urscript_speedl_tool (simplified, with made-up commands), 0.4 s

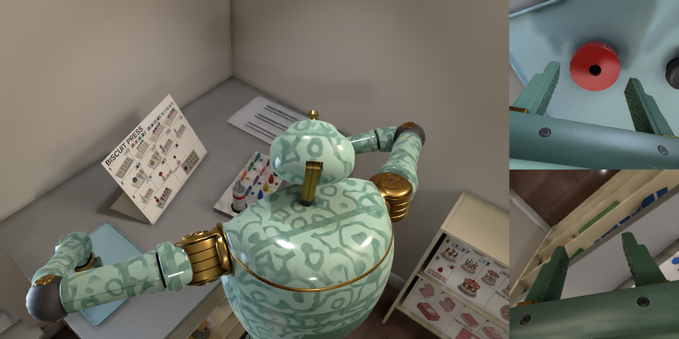R 216 1111 925, 0 100 1, -91 0 -42, 58. L -475 1166 596, 1 100 0, -35 0 94, 71. Base. Camera 1215, 2 73 68, 100 -2 0

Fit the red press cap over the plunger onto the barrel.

right: speedl(in_tool([0.000, 0.000, 0.000, 0.00, 0.00, 0.00]), a=5)
right: rq_move(121)
left: speedl(in_tool([0.001, 0.001, 0.060, 0.00, 0.02, 0.00]), a=5)
left: rq_move(91)
set_base([0.000, 0.000, 0.000])
